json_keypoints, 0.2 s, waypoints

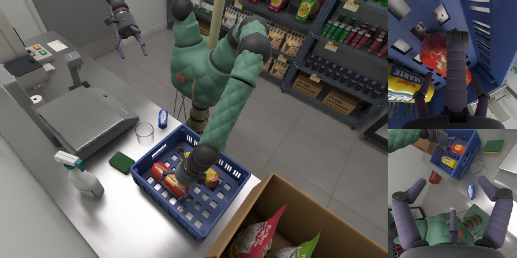R 456 -34 349, 29 79 -54, 85 -47 -22, 102. L 665 370 66, 27 -26 -93, 96 0 27, 102. Camera 898 579 832, -51 -35 -79, -64 76 8
{"right": {"points": [421.0, -128.1, 413.8, 403.9, -5.0, 362.2, 508.0, -62.4, 334.8]}, "left": {"points": [633.3, 400.7, 177.7, 723.8, 370.2, 82.9, 606.5, 369.8, 49.4]}}

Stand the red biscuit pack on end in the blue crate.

{"right": {"points": [421.1, -128.5, 413.7, 404.0, -5.3, 362.2, 508.1, -62.6, 334.8]}, "left": {"points": [642.6, 391.2, 145.0, 733.8, 361.1, 50.7, 616.7, 360.7, 16.5]}}
